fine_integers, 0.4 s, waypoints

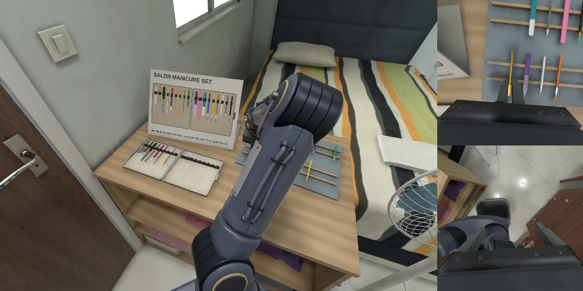R 241 -260 322, 0 0 -100, 0 -100 0, 110. L 377 554 59, 22 20 -96, 65 -76 0, 7. Base. Head 67 44. Camera 3 76 660, 28 66 -70, 92 -39 0
24081,-25953,32191,-31416,1,31,11000,37737,55438,5887,-28175,-10441,-4253,713,0,0,0,11736,7733

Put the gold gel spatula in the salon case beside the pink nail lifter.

24092,-25941,32192,-31411,1,41,11000,37988,55740,4331,-28230,-10402,-4284,1613,3,0,1,11729,7735
